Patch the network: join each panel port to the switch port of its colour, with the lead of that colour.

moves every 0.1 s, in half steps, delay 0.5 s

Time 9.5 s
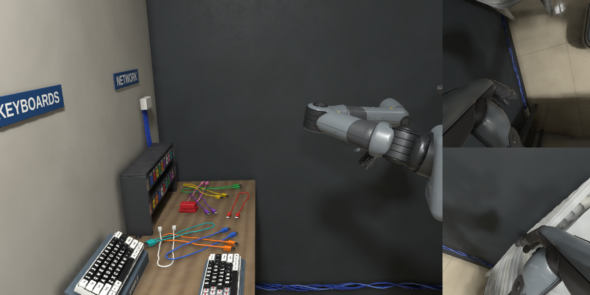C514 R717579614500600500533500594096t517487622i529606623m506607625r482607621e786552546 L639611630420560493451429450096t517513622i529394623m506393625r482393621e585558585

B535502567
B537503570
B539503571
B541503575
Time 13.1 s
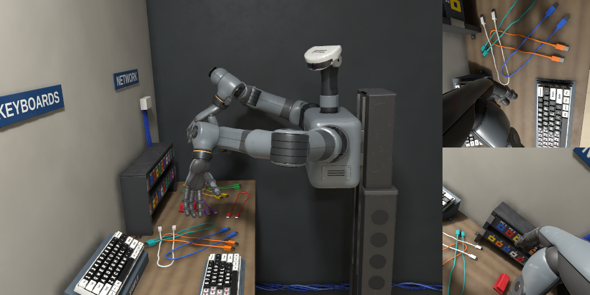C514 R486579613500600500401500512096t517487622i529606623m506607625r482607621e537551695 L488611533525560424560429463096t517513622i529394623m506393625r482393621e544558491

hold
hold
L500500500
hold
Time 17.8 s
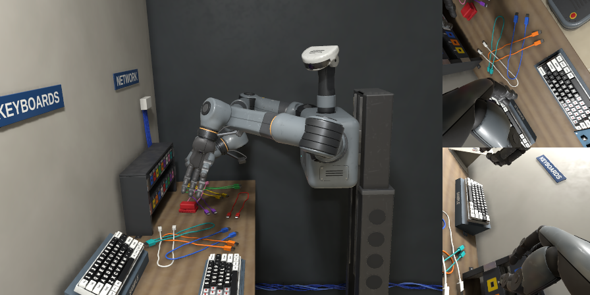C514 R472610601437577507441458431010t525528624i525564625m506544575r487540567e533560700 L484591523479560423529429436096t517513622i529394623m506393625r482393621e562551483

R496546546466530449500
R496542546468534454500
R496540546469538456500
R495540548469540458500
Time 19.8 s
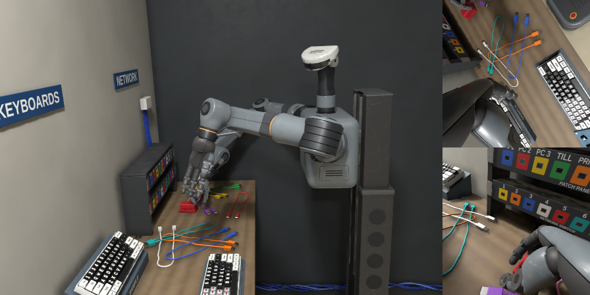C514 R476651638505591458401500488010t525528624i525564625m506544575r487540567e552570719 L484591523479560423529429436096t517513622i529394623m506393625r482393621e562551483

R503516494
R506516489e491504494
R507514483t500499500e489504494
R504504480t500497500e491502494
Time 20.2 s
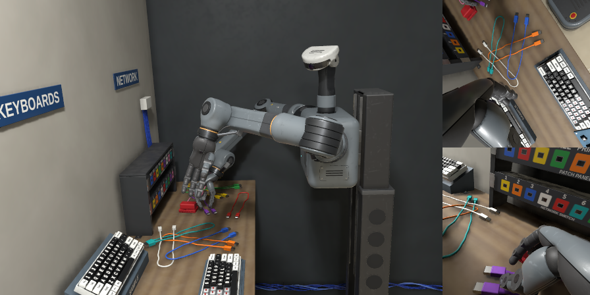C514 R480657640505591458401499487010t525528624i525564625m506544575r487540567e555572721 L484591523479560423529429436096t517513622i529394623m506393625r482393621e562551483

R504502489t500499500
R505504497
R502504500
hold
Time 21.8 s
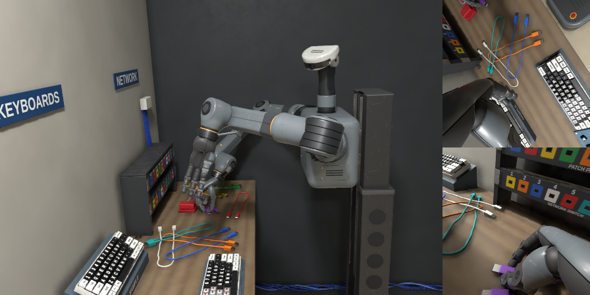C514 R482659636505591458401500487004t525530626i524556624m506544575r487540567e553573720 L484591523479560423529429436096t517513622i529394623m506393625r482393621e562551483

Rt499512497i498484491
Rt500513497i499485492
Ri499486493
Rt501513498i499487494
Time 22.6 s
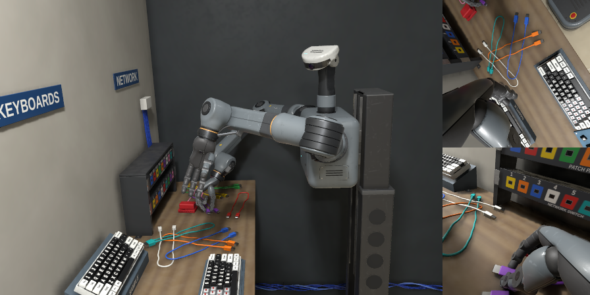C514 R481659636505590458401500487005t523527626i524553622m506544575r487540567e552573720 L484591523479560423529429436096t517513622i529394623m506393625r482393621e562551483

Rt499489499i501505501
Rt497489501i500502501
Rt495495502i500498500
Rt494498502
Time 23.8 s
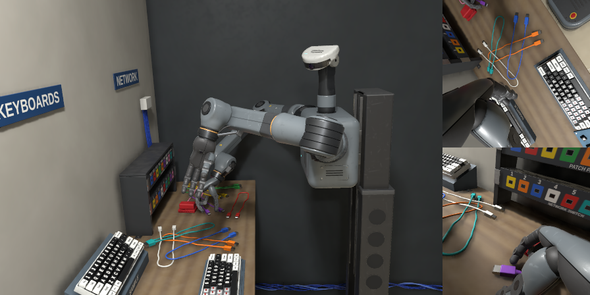C514 R481659636505591458401500487030t521507625i525564622m506544575r487540567e552573720 L484591523479560423529429436096t517513622i529394623m506393625r482393621e562551483

Rt506499500
Rt504498500
Rt500498500i500500501
Rt500504499i499492500
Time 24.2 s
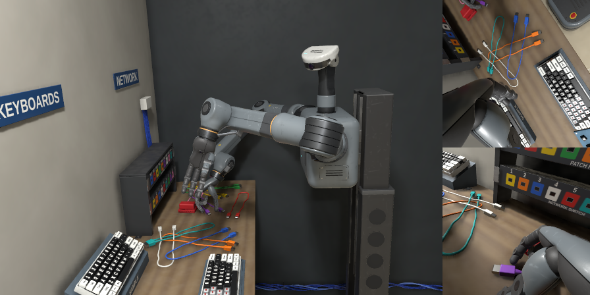C514 R481659636508590458401503487031t520507625i525564622m506544575r487540567e552573719 L484591523479560423529429436096t517513622i529394623m506393625r482393621e562551483

Rt500523499i499491500
Rt500530499i499490498
Ri499490498
Rt500514499i499492498
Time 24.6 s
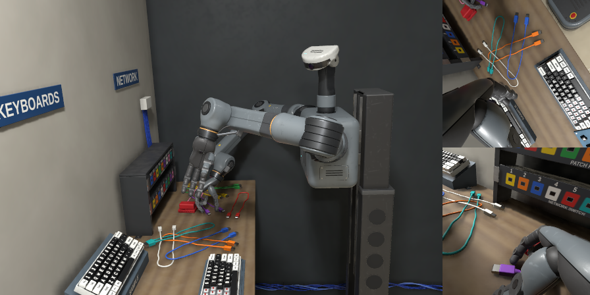C514 R481659636508591458401503487033t526505625i525564622m506544575r487540567e552573719 L484591523479560423529429436096t517513622i529394623m506393625r482393621e562551483

Rt500518497i499487495
Rt500526494i499485493
Rt501532491i499483492
Rt501535488
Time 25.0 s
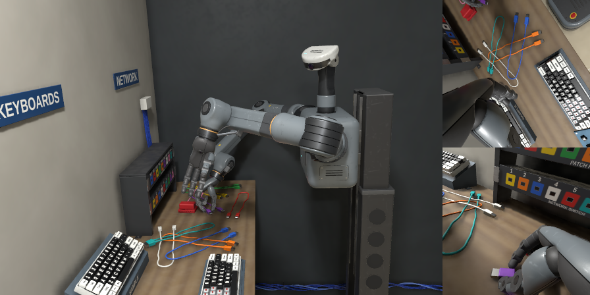C514 R481659636508591458401503487007t525527625i524555622m506544575r487540567e552573719 L484591523479560423529429436096t517513622i529394623m506393625r482393621e562551483

Rt501533488i499483492
Rt500529489i498483492
hold
hold
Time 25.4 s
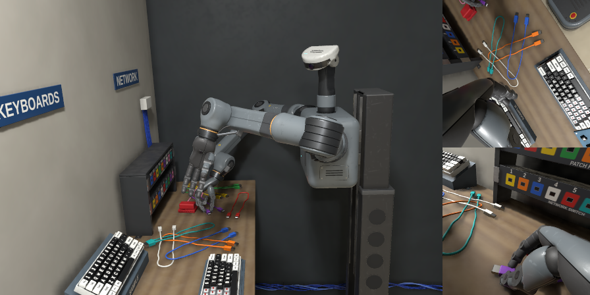C514 R481659636508590458401503487003t525530626i524556624m506544575r487540567e552573719 L484591523479560423529429436096t517513622i529394623m506393625r482393621e562551483

hold
R500480500
R498456502500502500500
R485426505500514500500
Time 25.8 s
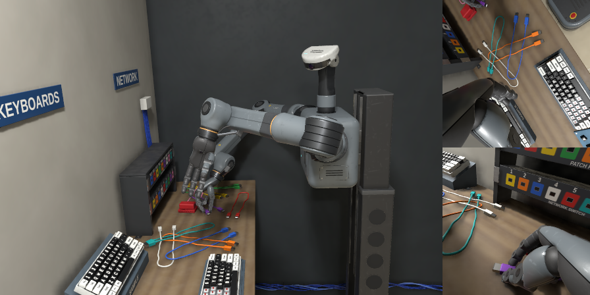C514 R481659636508590458401503487001t524535626i525560625m506544575r487540567e552573719 L484591523479560423529429436096t517513622i529394623m506393625r482393621e562551483

R471410513500528500500
R459414523500540500500
R454430530500546500500
R453448536500550500500
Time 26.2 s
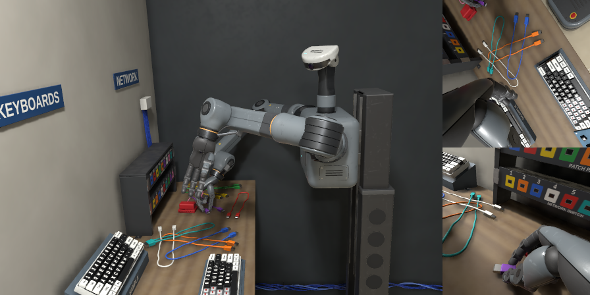C514 R481658636508591458401503487000t523535625i525561625m506544575r487540567e552572720 L484591523479560423529429436096t517513622i529394623m506393625r482393621e562551483

R456460539500550500500e490480490
R460468542500550502500
R464472544502550502500
R470478545502552500500
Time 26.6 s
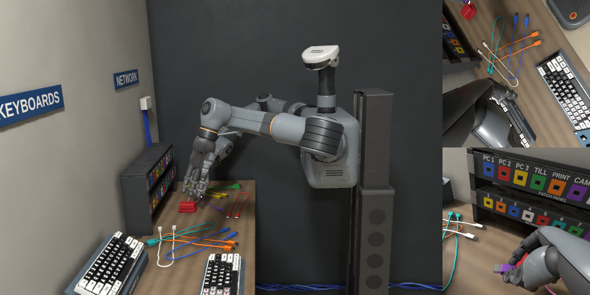C514 R474639640498591458401503510000t523535625i525561625m506544575r487540567e555565721 L484591523479560423529429436096t517513622i529394623m506393625r482393621e562551483

R473484546500552500500
R477490547500550500500
R482492545502550500500
R488496545502550500500
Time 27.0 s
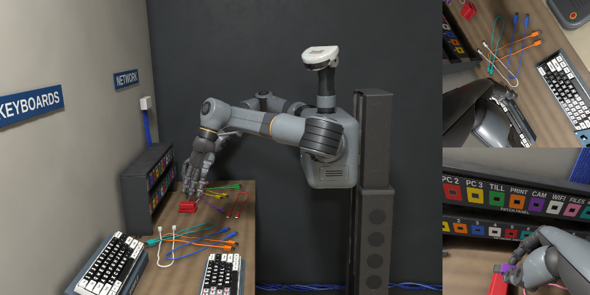C514 R464631649482590461411502546000t523535625i525561625m506544575r487540567e554561719 L484591523479560423529429436096t517513622i529394623m506393625r482393621e562551483

R492498545502550500500
R496502544502550500500
R499506540500550500500
R501510539500550500500
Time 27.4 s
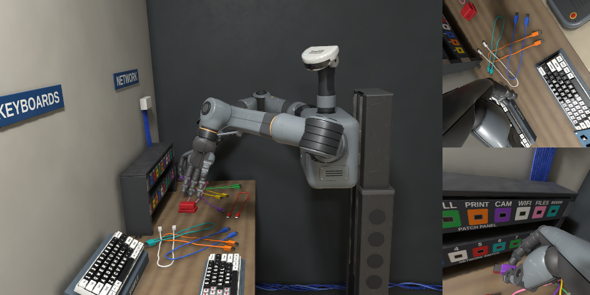C514 R459628658470590469431502573000t523535625i525561625m506544575r487540567e550561717 L484591523479560423529429436096t517513622i529394623m506393625r482393621e562551483

R502514537502548500500
R502520535502548500500
R498526532502548500500
R491530525500538498500
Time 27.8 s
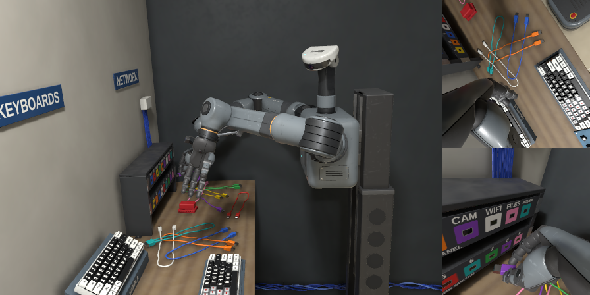C514 R457627670460591485467501595000t523535625i525561625m506544575r487540567e546562714 L484591523479560423529429436096t517513622i529394623m506393625r482393621e562551483

R487528516500524498500
R491516506
hold
hold
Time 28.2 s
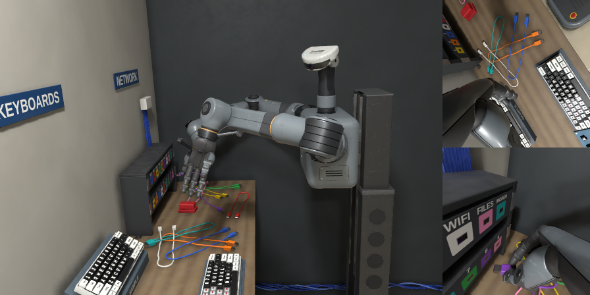C514 R457630677457590499499501600000t523535625i525561625m506544575r487540567e541564709 L484591523479560423529429436096t517513622i529394623m506393625r482393621e562551483

hold
hold
R494500497501510504500
R493502495505518507500
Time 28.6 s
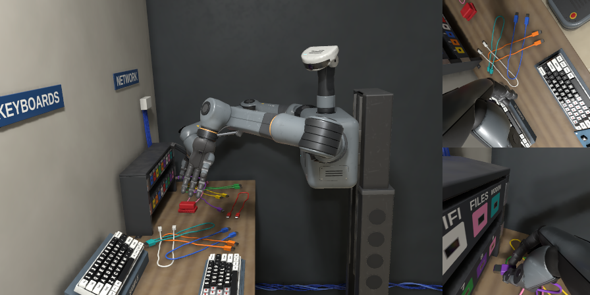C514 R454636681459591508519500598000t523535625i525561625m506544575r487540567e536568705 L484591523479560423529429436096t517513622i529394623m506393625r482393621e562551483

R493502493505520507500
R493502493505520507500
R491502492505518507500
R493502493505518507500
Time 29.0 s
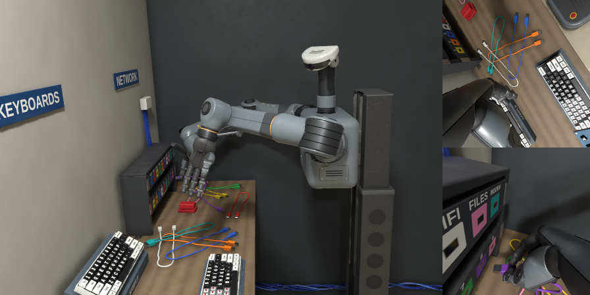C514 R455636681458591508520500598000t523535625i525561625m506544575r487540567e536568705 L484591523479560423529429436096t517513622i529394623m506393625r482393621e562551483

hold
R498500498502504502500
hold
hold
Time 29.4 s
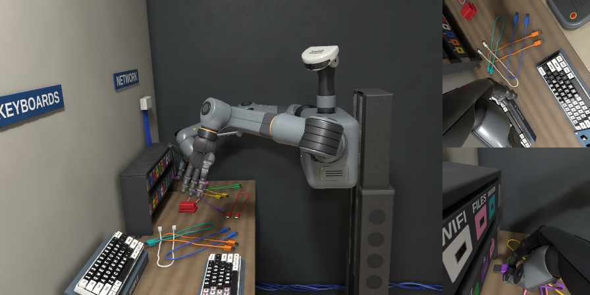C514 R453636680456588518534498594000t523535625i525561625m506544575r487540567e532570700 L484591523479560423529429436096t517513622i529394623m506393625r482393621e562551483

R496498501498498500500
R489498502496498497500
R487500502
R490500500
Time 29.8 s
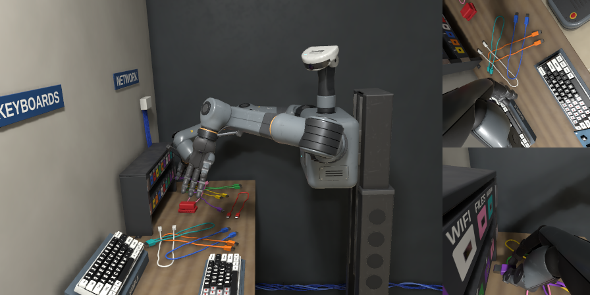C514 R452636679454586523541498591000t523535625i525561625m506544575r487540567e530572696 L484591523479560423529429436096t517513622i529394623m506393625r482393621e562551483

R492498501
R492496501
R492496501
R490496500
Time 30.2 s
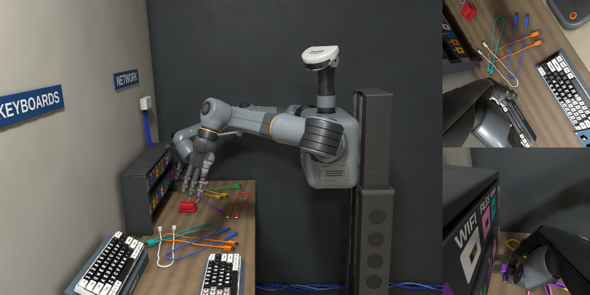C514 R451636679455587521540498592000t523535625i525561625m506544575r487540567e529572696 L484591523479560423529429436096t517513622i529394623m506393625r482393621e562551483

hold
hold
R495502503
hold
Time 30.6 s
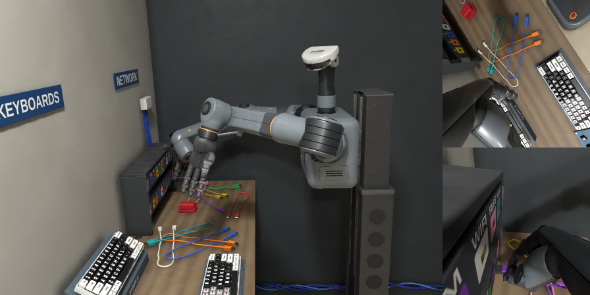C514 R449636679455587521540498592000t521536625i525561625m506544575r487540567e529572695 L484591523479560423529429436096t517513622i529394623m506393625r482393621e562551483

hold
R491502503
hold
R491502503
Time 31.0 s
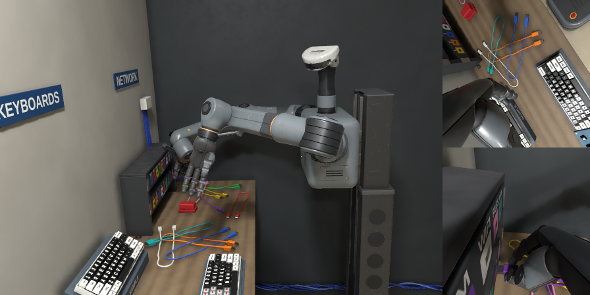C514 R448635679456587521540498592000t520537625i525561625m506544575r487540567e528572694 L484591523479560423529429436096t517513622i529394623m506393625r482393621e562551483

hold
hold
R510502502
R525502498
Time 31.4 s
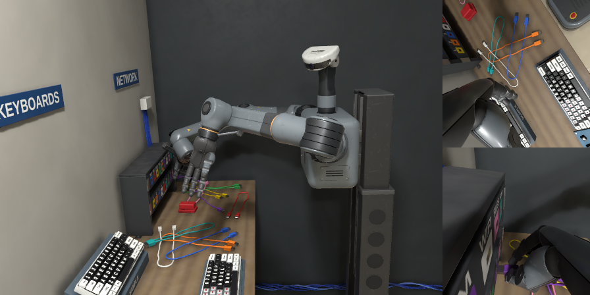C514 R448635679456587521540498592000t519537625i525561625m506544575r487540567e528572694 L484591523479560423529429436096t517513622i529394623m506393625r482393621e562551483

R523502498
hold
hold
R500500500
R498502500500498500500
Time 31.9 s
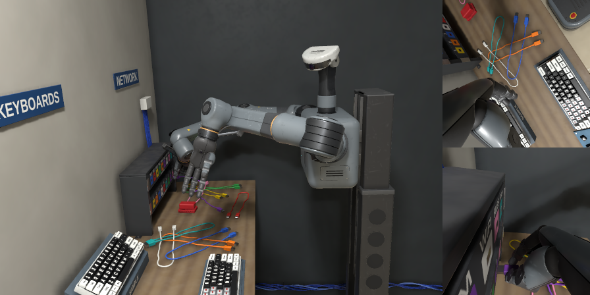C514 R449635679455587521540499592000t520537625i525561625m506544575r487540567e529572695 L484591523479560423529429436096t517513622i529394623m506393625r482393621e562551483

R494502501498494500500
R488500500498492502500
R487498502
R490498500500498500500
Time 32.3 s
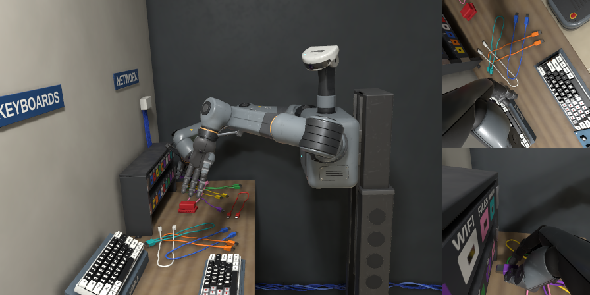C514 R451635679455587521540498592000t520537625i525561625m506544575r487540567e530571696 L484591523479560423529429436096t517513622i529394623m506393625r482393621e562551483

R490500500
R490500500
R491498503
R489500502
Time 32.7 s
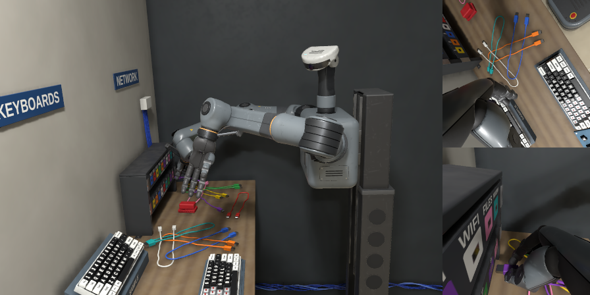C514 R450635679454587519537499593000t520537625i525561625m506544575r487540567e530571697 L484591523479560423529429436096t517513622i529394623m506393625r482393621e562551483

hold
hold
R491504503
R489504502
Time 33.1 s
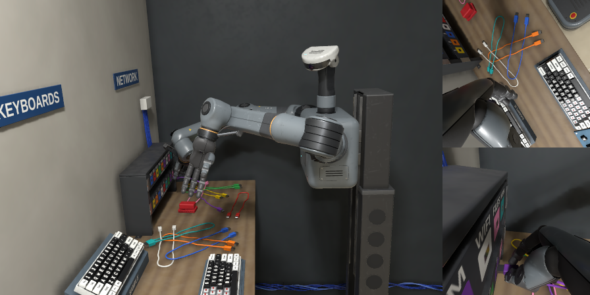C514 R448635679454587518536499593000t520537625i525561625m506544575r487540567e529571696 L484591523479560423529429436096t517513622i529394623m506393625r482393621e562551483

hold
R491504503
hold
hold
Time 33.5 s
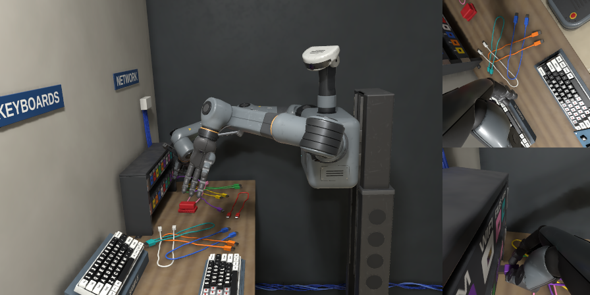C514 R447635679454587518536499593000t519538624i525562625m506544575r487540567e529571695 L484591523479560423529429436096t517513622i529394623m506393625r482393621e562551483

R487506502
R483506503
R485506503
hold
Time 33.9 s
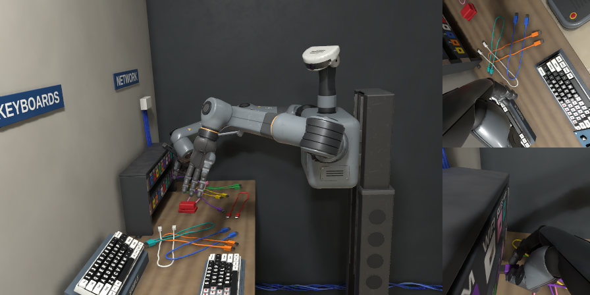C514 R447635679454587518536500593000t519538624i525562625m506544575r487540567e529571695 L484591523479560423529429436096t517513622i529394623m506393625r482393621e562551483

R489504502
hold
Rt506490501i500499500
Rt514481499
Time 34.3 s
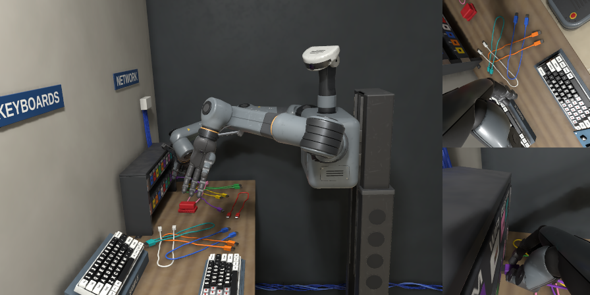C514 R446635679454587518536500593000t519538624i525562625m506544575r487540567e528572694 L484591523479560423529429436096t517513622i529394623m506393625r482393621e562551483

Rt515483498
Rt516482497
Rt516480498
Rt515482501
Rt512491503i500501500
Rt508493503
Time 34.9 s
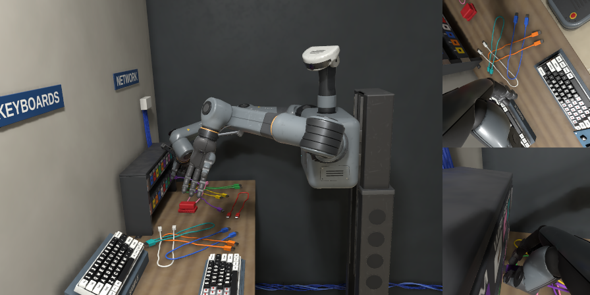C514 R445635679454587518536499593004t523532624i525562625m506544575r487540567e528572694 L484591523479560423529429436096t517513622i529394623m506393625r482393621e562551483

R484500497t505492502
Rt502491501 L494504499
Rt500490502
R487504502t499490502 L496502501
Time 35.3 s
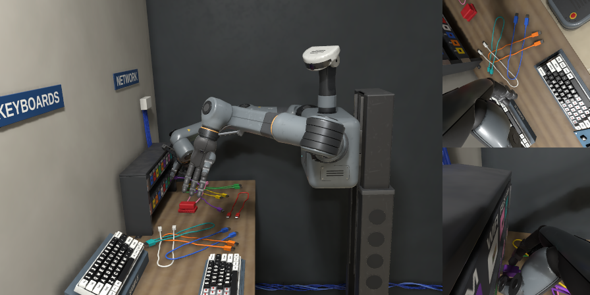C514 R447636680455587518536499593013t528524621i525562625m506544575r487540567e528572694 L485591523479560423529429436096t517513622i529394623m506393625r482393621e562551484

R490504500
R492504499500498500500t503490502
R502504500498490498500t506490501
R512504500499482496500t509490501
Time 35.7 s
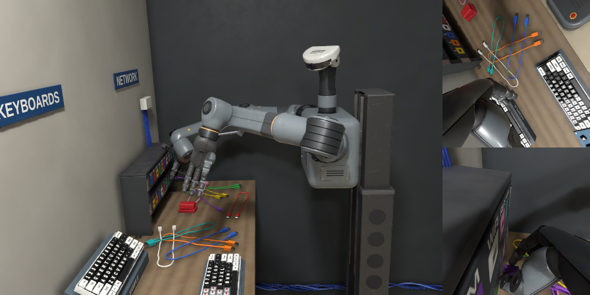C514 R446635679455587518536499593010t526527623i525563625m506544575r487540567e528572694 L485591523479560423529429436096t517513622i529394623m506393625r482393621e562551483

R520504502497478493500t510491501
R524502502497476493500t506494501
R528502505497476493500t497497501i500499500
R526502505499478494500t493499500i500500499
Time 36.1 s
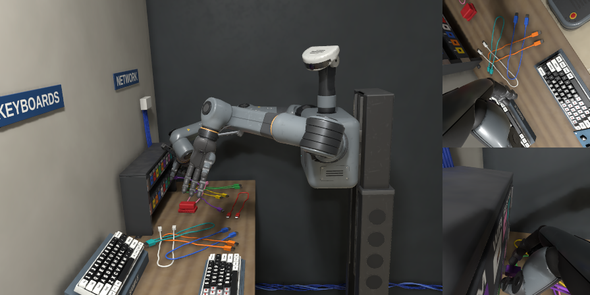C514 R446636680454587518535499594012t522525624i525563625m506544575r487540567e528572694 L484591523479560423529429436096t517513622i529394623m506393625r482393621e562551483

R516502503499486496500t493500500i500501500 L500500502
hold
Rt498500500i500501500
R498500498 L500500498
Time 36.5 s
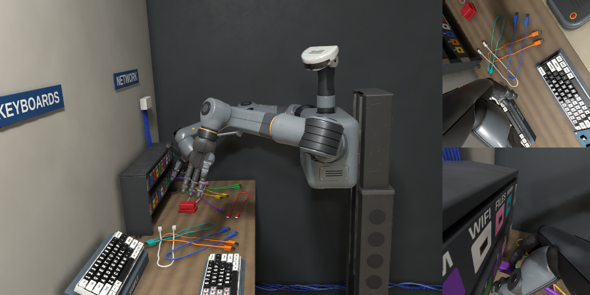C514 R449636679456589509520500598024t532513626i525563625m506544575r487540567e533570701 L484591523479560423529429436096t517513622i529394623m506393625r482393621e562551483

hold
R500498502
R499496506
hold
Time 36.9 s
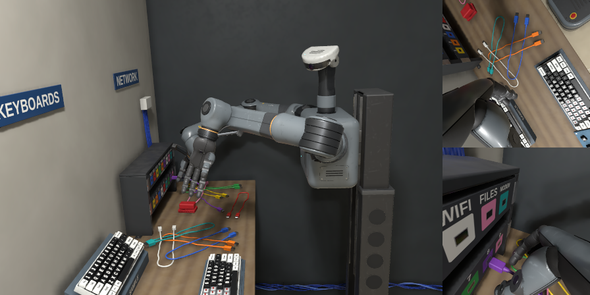C514 R453637680458591504509500600025t525512626i525563625m506544575r487540567e537568706 L484591523479560423529429436096t517513622i529394623m506393625r482393621e562551483

hold
hold
Rt501491497i499488498
R502500500t501511498
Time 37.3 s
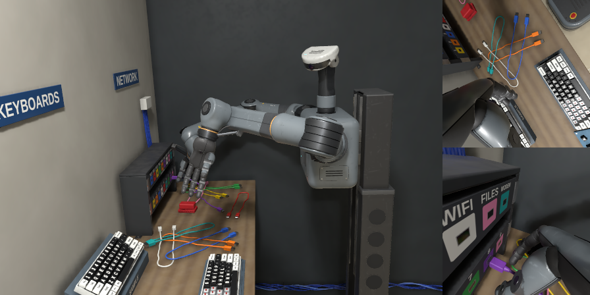C514 R453637680458591504509500600025t524512626i525564625m506544575r487540567e536568706 L484591523479560423529429436096t517513622i529394623m506393625r482393621e562551483

Rt501528498i499490498
hold
hold
Rt501510498i500499499
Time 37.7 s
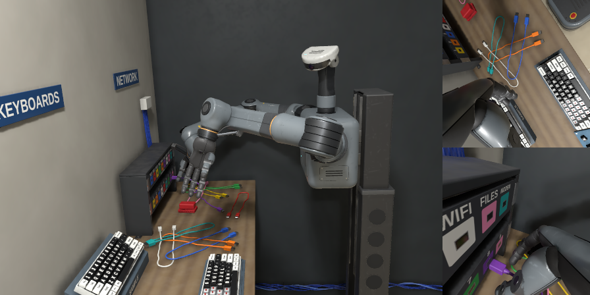C514 R452636681458591504510500600025t524512626i525563625m506544575r487540567e537568706 L484591523479560423529429436096t517513622i529394623m506393625r482393621e562551483

Rt501514496i500496498
Rt501518494i499493497 L500500500
Rt502521492i499490495
Rt502524491i499487494
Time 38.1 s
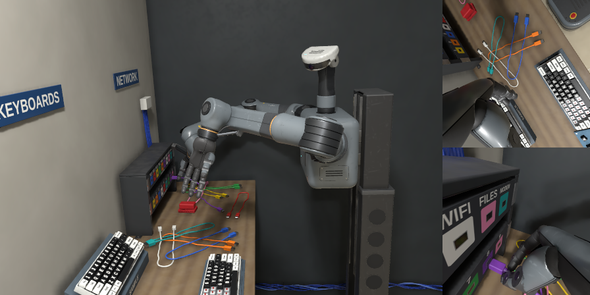C514 R453636681458591504510500600000t525533625i524552623m506544575r487540567e537568706 L484591523479560423529429436096t517513622i529394623m506393625r482393621e562551483

Rt502526489i499485493
Rt503528488i499486494
R498500502
R493500503
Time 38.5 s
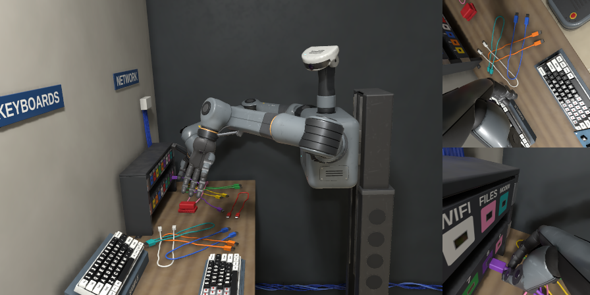C514 R453636681458591504509500600000t525536624i524554623m506544575r487540567e537568706 L484591523479560423529429436096t517513622i529394623m506393625r482393621e562551483

R489500506
R484500507
R481502507
R477502504t500503499i499494498
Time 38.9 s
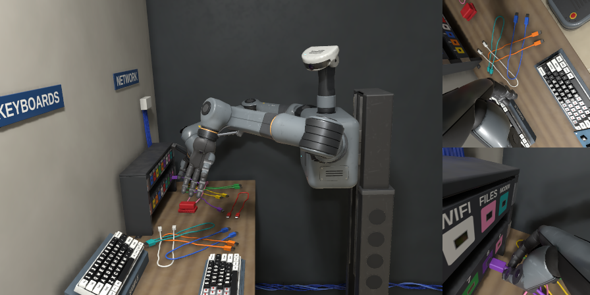C514 R453636681458591504509500600000t525537624i524555623m506544575r487540567e537568706 L484591523479560423529429436096t517513622i529394623m506393625r482393621e562551483

R475502506t501505498i499490497
R473502505t504507497i499488496
R471502503t509511496i499487495 L494502499
Rt513517494i499486494
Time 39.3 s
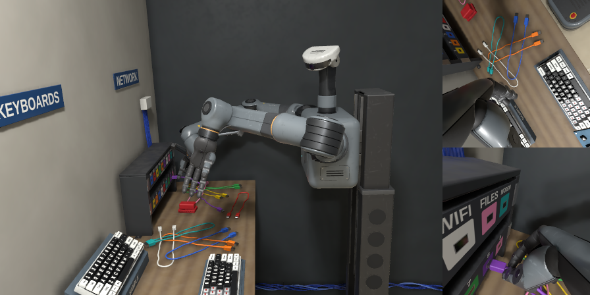C514 R452636681458591504510500600000t525537624i524555623m506544575r487540567e537568706 L485591523479560423529429436096t517513622i529394623m506393625r482393621e562551483

R478504500t516522492i499486493
R492504501
R502504502
R502504502
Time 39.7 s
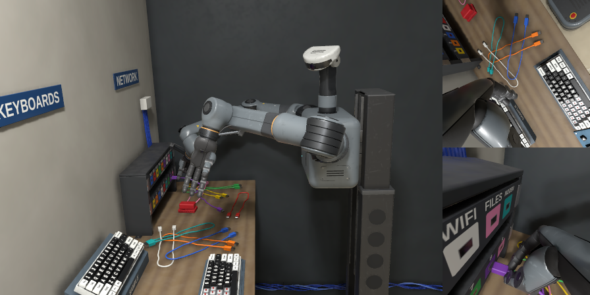C514 R451636682459591504510500600000t520534624i524551623m506544575r487540567e536569705 L485591523479560423529429436096t517513622i529394623m506393625r482393621e562551484

R499504504 L497502504
hold
L498500502
R495502503t497492500i501509502 L496500501
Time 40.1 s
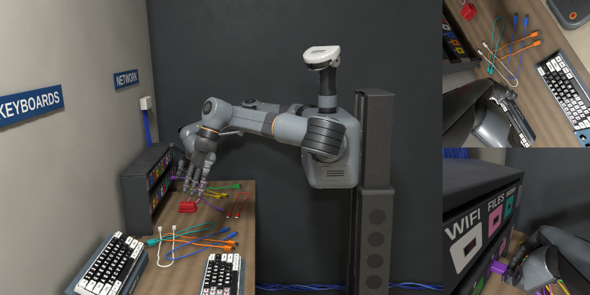C514 R450636681458591504509500600000t524534625i524551623m506544575r487540567e536569705 L485591522479560423530429436096t517513622i529394623m506393625r482393621e562551483

Rt495484498i501508500
R495502503t495486497i501508500
Rt496486497i501510501 L500500502
Rt501500500i501506501
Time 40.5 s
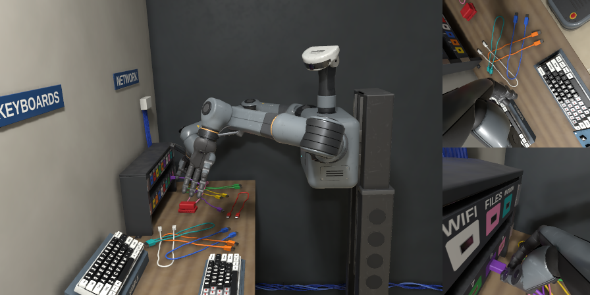C514 R451636681458591504509500600000t527534625i524551623m506544575r487540567e536568705 L485591523479560423530429436096t517513622i529394623m506393625r482393621e562551483

Rt502507502i500503501
R500500498t503509502 L502500498
Rt502507501 L500500498
hold
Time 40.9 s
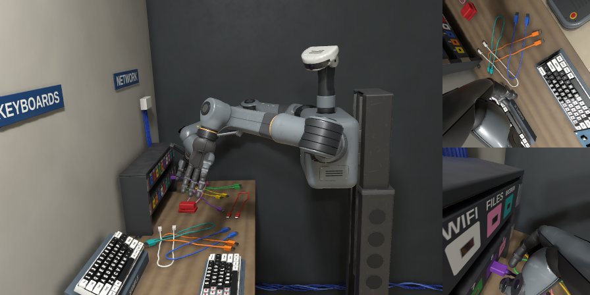C514 R450637682458591504509500600014t522521622i525559623m506544575r487540567e536568705 L484591523479560423529429436096t517513622i529394623m506393625r482393621e562551483

hold
hold
hold
R515484495
